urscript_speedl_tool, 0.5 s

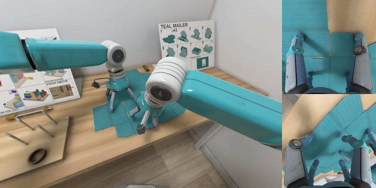R 17 315 239, -16 92 35, -36 -38 85, 95, tips 0 -58 123, 50 0 123, 0 50 123, -50 0 123. L -92 344 337, 1 100 -1, -93 1 38, 126, tips 0 81 119, 81 0 119, 0 -80 120, -81 0 118. Base. Head 1 43. Camera 1170, 0 68 73, 100 0 0

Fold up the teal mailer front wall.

speedl(in_tool([0.000, 0.010, -0.035, -0.29, 0.01, -0.01]), a=5) # right
rq_move(99) # right
set_thumb([0.000, 0.013, -0.004]) # right
set_index([0.000, 0.000, 0.000]) # right
set_middle([0.000, 0.000, 0.000]) # right
set_ring([0.000, 0.000, 0.000]) # right
speedl(in_tool([0.000, 0.000, 0.000, 0.00, 0.00, 0.00]), a=5) # left
rq_move(0) # left
set_thumb([0.000, 0.000, 0.000]) # left
set_index([0.000, 0.000, 0.000]) # left
set_middle([0.000, 0.000, 0.000]) # left
set_ring([0.000, 0.000, 0.000]) # left
set_base([0.000, 0.000, 0.000])
set_head([0.00, 0.00])
